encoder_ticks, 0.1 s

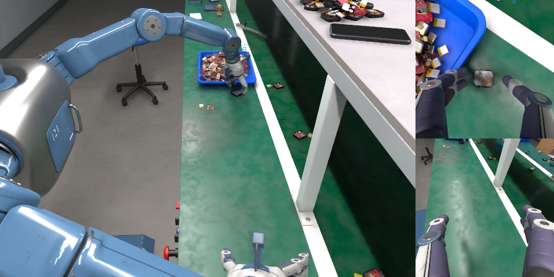R joints 139 40 80 29 -60 -34, 623 -314 898, 31 75 -58, 95 -27 16, 126, tips 0 -75 146, 12 74 147, -12 74 147. L joints 114 30 45 -21 -50 102, 685 555 784, 21 21 -95, 51 -86 -8, 62, tips 0 41 145, 12 -38 148, -12 -39 146. Torso joints 568. Camera 502 -649 1448, 4 79 -61, 100 -5 0
3632,2505,2956,2382,1365,1666,126,0,-75,146,12,74,147,-12,74,147,3345,2385,2557,1813,1477,3210,62,0,41,145,12,-38,148,-12,-39,146,568

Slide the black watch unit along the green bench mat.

3634,2504,2959,2382,1367,1666,126,0,-75,146,12,74,147,-12,74,147,3344,2388,2555,1812,1476,3209,70,0,40,145,12,-52,147,-12,-40,146,568
